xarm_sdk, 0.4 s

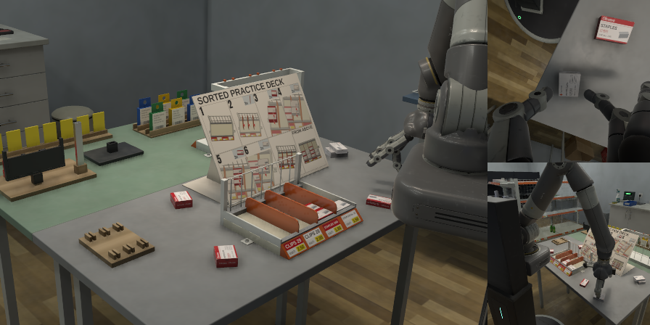R 180 -395 65, 3 0 -100, 99 10 3, 57, tips 0 -41 176, 30 125 157, 0 39 178, -30 125 157. Base. Camera 20 1178 680, 37 -85 -37, -91 -41 3
arm.set_servo_cartesian([180.3, -395.2, 65.5, 178.3, -0.1, 95.7])
arm.set_gripper_position(320)
arm.move_thumb(0.0, -41.4, 175.7)
arm.move_index(30.3, 124.6, 157.0)
arm.move_middle(0.0, 39.2, 178.4)
arm.move_ring(-30.3, 124.6, 156.9)
base.move(0.0, 0.0, 0.0)

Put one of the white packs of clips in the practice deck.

arm.set_servo_cartesian([180.8, -395.3, 33.8, 178.8, 0.0, 95.2])
arm.set_gripper_position(267)
arm.move_thumb(0.0, -36.4, 175.7)
arm.move_index(30.3, 124.7, 157.0)
arm.move_middle(0.0, 34.2, 178.4)
arm.move_ring(-30.3, 124.6, 157.6)
